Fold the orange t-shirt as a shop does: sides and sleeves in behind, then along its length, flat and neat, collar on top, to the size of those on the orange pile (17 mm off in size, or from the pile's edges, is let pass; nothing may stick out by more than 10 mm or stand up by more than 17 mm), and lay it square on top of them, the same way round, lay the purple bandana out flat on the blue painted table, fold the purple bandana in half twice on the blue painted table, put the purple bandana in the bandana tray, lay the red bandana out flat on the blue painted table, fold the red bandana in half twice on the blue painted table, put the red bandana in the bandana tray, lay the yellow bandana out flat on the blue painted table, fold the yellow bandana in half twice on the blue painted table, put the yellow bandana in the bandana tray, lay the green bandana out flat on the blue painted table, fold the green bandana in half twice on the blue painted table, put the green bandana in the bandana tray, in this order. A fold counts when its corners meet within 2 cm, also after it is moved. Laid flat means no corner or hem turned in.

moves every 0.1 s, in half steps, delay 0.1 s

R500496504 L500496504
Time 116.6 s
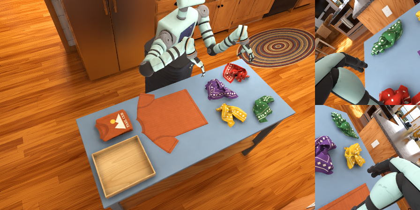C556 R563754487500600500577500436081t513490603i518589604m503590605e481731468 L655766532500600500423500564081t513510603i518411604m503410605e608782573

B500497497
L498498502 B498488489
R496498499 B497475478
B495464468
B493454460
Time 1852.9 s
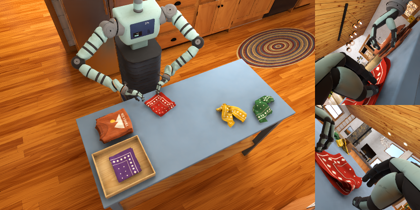C556 R470807465557579476573438469032t512518604i518562605m504562606e365759506 L500814487472574439531567568000t512470604i518457606m503458606e572755560

Lt500495500
Lt500493500
Lt501492500
Lt501492499
Li499499500
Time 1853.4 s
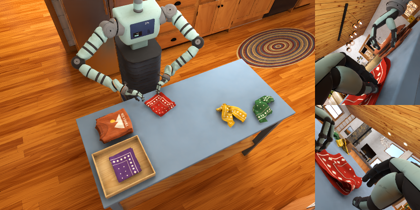C556 R470807465557579476573438469032t512518604i518562605m504562606e365759506 L500814487472574439531567568000t512467606i518460604m503460606e572755560

Lt501488496i499503499m501504498
Lt501485495i499507498m501505498
Lt501485495i499509497m501506497
hold
hold
hold
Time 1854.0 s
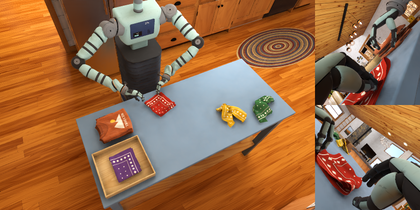C556 R470807465557579476573438469032t512518604i518562605m504562606e365759506 L500814487472574439531567568000t512464605i519459605m504461606e572755560

L502496504
L504496503t502485495
L504498503
L507498505e502494498
L507496507
L507496507i498509496
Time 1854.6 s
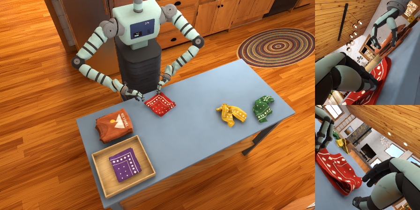C556 R470807465557579476573438469032t512518604i518562605m504562606e365759506 L501814488472574439531567568000t512463605i519459605m504460606e573754560

L507496505
L509498505
L509498507
L509496507
L507496505500502500500
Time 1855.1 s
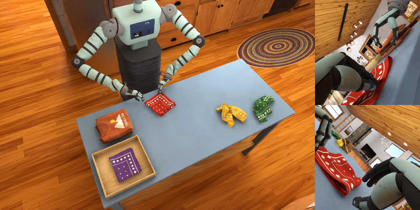C556 R470807465557579476573438469032t512518604i518562605m504562606e365759506 L503814489472574439531567567000t512463605i519459605m504460606e574754562

L507498505
hold
L502498504
L502496504
hold
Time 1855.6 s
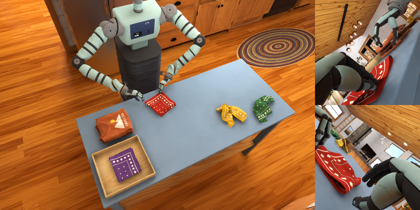C556 R470807465557579476573438469032t512518604i518562605m504562606e365759506 L505814490471574440532567567000t512463605i519459605m504460606e575753563

hold
hold
L500494498t501487496i498507497m500504498
L498492496t501496498i499500499m500497499
L497490494t501506499i500492501m500489500
L497490494500498500500t500502500i500499500m500498500
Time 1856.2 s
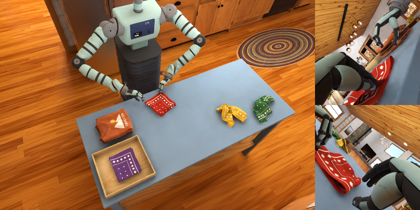C556 R470807465557579476573438469032t512518604i518562605m504562606e365759506 L504813489471574440532567567000t512463605i518456606m503459606e575753562

L498492498502498498500t500506499i500497500m500494500
L500494502508500497500t500509499i500493499m500492499
L500496502511500495500t500511499i500490499m500489499
L500496502513500492500t500501500i500499500m500499500
L500496504515500492500t500503500i500497500m500498500
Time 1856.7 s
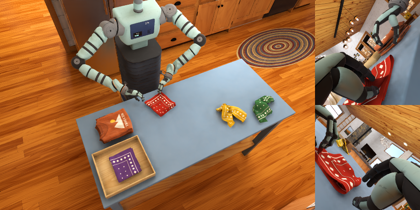C556 R470807465557579476573438469032t512518604i518562605m504562606e365759506 L504813488474579444533561572013t513473604i518448605m503447605e575750560

L501496506515500494500t500506500i500494500m500495500
L501496508517500494500e491460477
L503498510517500492500
L505498509517500492500
L505498509517500492500
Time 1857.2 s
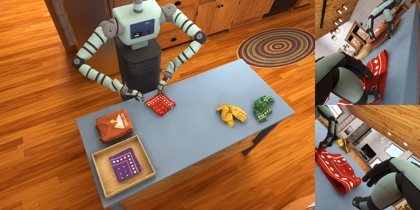C556 R470807465557579476573438469032t512518604i518562605m504562606e365759506 L505813490480588457537547580025t512479604i518442605m503442605e573740555

L505498511517500492500
L505498511515500492500
L503498512515500492500
L503498512517500492500
L503498512517500492500
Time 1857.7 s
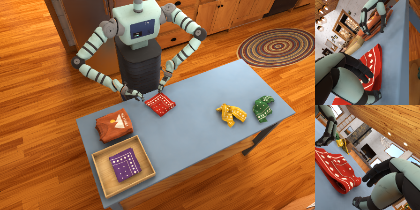C556 R470807465557579476573438469032t512518604i518562605m504562606e365759506 L506814493487595472540531586025t512480604i518441605m503442605e570730551

L504500514515500492500
L504500514513500494500
L504498514513500494500
L507498511509500495500
L509496509506500497500t500503500i500497500m500497500e491480495
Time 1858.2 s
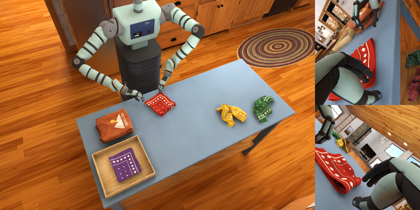C556 R470807465557579476573438469032t512518604i518562605m504562606e365759506 L507814496493599485542517589025t512480604i518441605m503442605e565721547

L509494509t500507500i500493500m500493500
L509492507
L511488507
L513482506
L513478504
